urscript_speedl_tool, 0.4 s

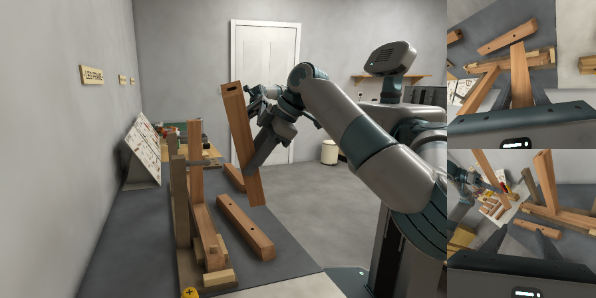R 120 185 1021, -21 55 -81, -63 56 54, 77. L 64 215 624, -48 84 24, 4 29 -96, 43. Base. Camera 514, 0 26 97, 100 1 0

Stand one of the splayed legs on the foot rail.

speedl(in_tool([-0.107, 0.160, -0.146, -0.54, 0.06, -0.53]), a=5) # right
rq_move(101) # right
speedl(in_tool([-0.031, 0.075, 0.093, -0.93, -0.30, 0.29]), a=5) # left
rq_move(188) # left
set_base([0.000, 0.000, 0.000])
